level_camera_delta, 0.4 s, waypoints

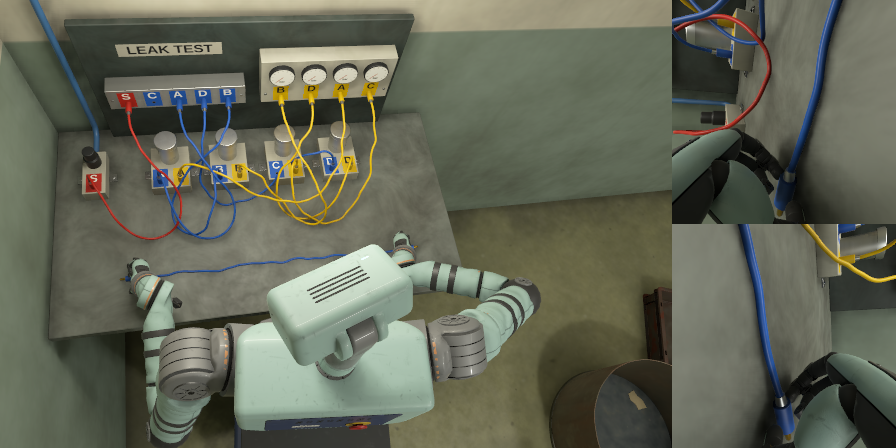R 401 1340 548, 58 80 14, -23 0 97, 14, tips 14 21 91, 14 58 91, 5 36 62. L -348 1339 422, -55 83 -8, 15 0 -99, 14, tips 14 -20 91, 14 -58 91, 5 -37 62. Base. Camera 1340, 13 90 41, 99 -14 0

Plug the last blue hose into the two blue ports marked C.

R500500501501500500491t501505500i501492500m500500500 L500501500500501501491t501495500i500508500m500500500 B500500500
